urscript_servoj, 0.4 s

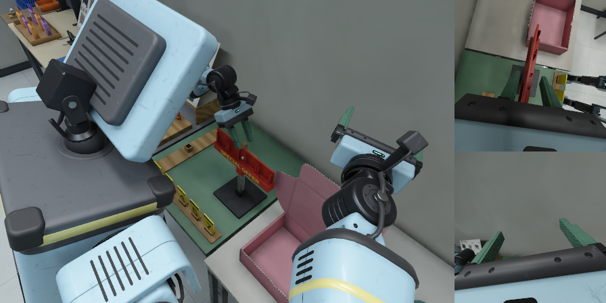R joints 23 118 12 121 55 -7 -104, 513 -305 611, 89 44 -7, 43 -89 -13, 110. L joints 95 34 -69 101 -87 75 -20, 494 53 294, 5 -53 -85, -99 -11 1, 39. Torso joints 471. Base. Camera 54 -479 974, 40 56 -73, 82 -57 1
servoj([0.3969, 2.0657, 0.2072, 2.1193, 0.9543, -0.1237, -1.8180]) # right
rq_move(0) # right
servoj([1.6501, 0.5986, -1.1995, 1.7670, -1.5263, 1.3142, -0.3440]) # left
rq_move(164) # left
set_torso([0.471])
set_base([0.000, 0.000, 0.0000])

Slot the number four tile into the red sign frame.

servoj([1.6640, 0.5976, -1.1907, 1.7661, -1.5127, 1.3293, -0.3393]) # left
